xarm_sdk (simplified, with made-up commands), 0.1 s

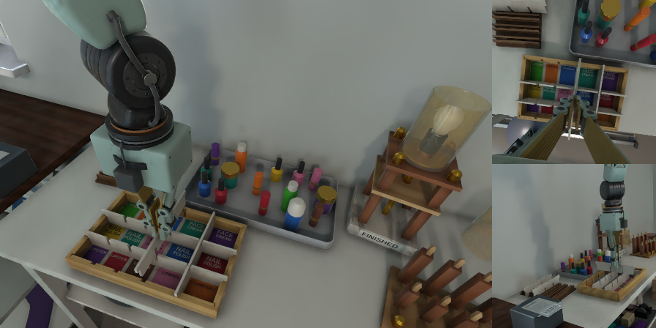R 657 55 105, 0 0 -100, 59 -81 0, 4. Base. Camera 556 -288 589, 50 55 -67, 79 -61 9
arm.set_servo_cartesian([656.9, 55.1, 104.5, -179.8, -0.2, 36.0])
arm.set_gripper_position(18)
base.move(0.0, 0.0, 0.0)

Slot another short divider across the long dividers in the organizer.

arm.set_servo_cartesian([656.9, 55.1, 91.6, -179.8, -0.3, 36.0])
arm.set_gripper_position(0)
base.move(0.1, -0.1, 0.0)
